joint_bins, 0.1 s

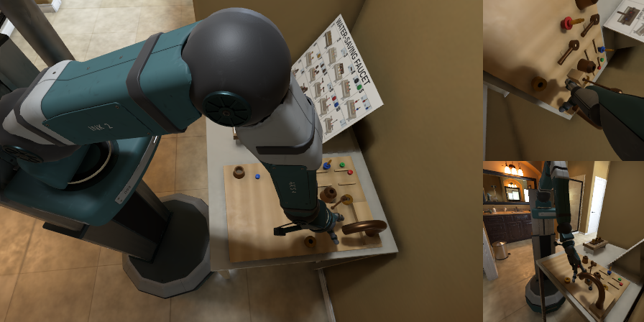R joints -6 57 107 -23 -96, 644 22 100, 62 -54 -57, 25 82 -51, 0, tips 56 104 74, 22 83 129, 4 154 102. Torso joints 818. Base. Camera 408 -140 772, -10 46 -88, 97 26 2

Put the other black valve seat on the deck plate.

128 129 128 128 128 0 128 128 128 128 127 128 128 128 128 128 128 128 128
